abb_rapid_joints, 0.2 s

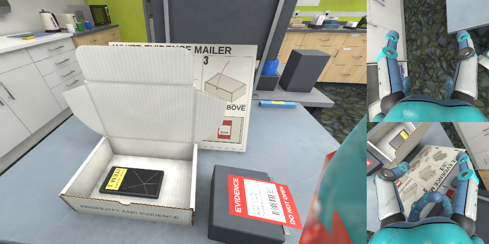R joints 33 114 -27 130 119 -46 78, 374 -338 380, 41 40 -82, 70 -71 0, 92, tips 0 -53 123, 72 0 123, 0 53 124, 17 0 79. L joints 16 6 23 130 24 -108 71, 445 344 237, 65 -17 -74, -26 -97 0, 126, tips 0 73 123, 73 0 123, 0 -73 123, -73 0 123. Torso joints 585. Base. Head -42 38. Camera 138 -58 351, 58 -53 -62, -67 -74 0
T_ROB_R: MoveAbsJ [33.4,114.1,-27.3,130.1,119.2,-46.5,77.8], vmax, fine, tool0;
T_ROB_R: g_MoveTo 92.3;
T_ROB_R: Set_thumb [0.0,-53.0,123.3];
T_ROB_R: Set_index [72.4,0.0,123.3];
T_ROB_R: Set_middle [0.0,52.7,123.6];
T_ROB_R: Set_ring [16.7,0.0,78.8];
T_ROB_L: MoveAbsJ [15.6,6.4,22.8,130.1,23.6,-108.1,71.4], vmax, fine, tool0;
T_ROB_L: g_MoveTo 126.1;
T_ROB_L: Set_thumb [0.0,72.7,123.1];
T_ROB_L: Set_index [72.8,0.0,123.1];
T_ROB_L: Set_middle [0.0,-72.8,123.1];
T_ROB_L: Set_ring [-72.8,0.0,123.1];
Set_torso [584.5];
Set_base [0.0,0.0,0.0];
Set_head [-42.1,38.1];

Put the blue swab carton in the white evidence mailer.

T_ROB_R: MoveAbsJ [33.4,114.3,-27.4,130.2,119.4,-46.3,77.7], vmax, fine, tool0;
T_ROB_R: g_MoveTo 91.9;
T_ROB_R: Set_thumb [0.0,-52.8,123.3];
T_ROB_R: Set_index [72.3,0.0,123.3];
T_ROB_R: Set_middle [0.0,53.0,123.6];
T_ROB_R: Set_ring [17.1,0.0,79.5];
T_ROB_L: MoveAbsJ [15.5,6.4,22.8,130.2,23.6,-108.1,71.4], vmax, fine, tool0;
Set_base [0.1,0.0,0.0];
Set_head [-42.0,38.0];
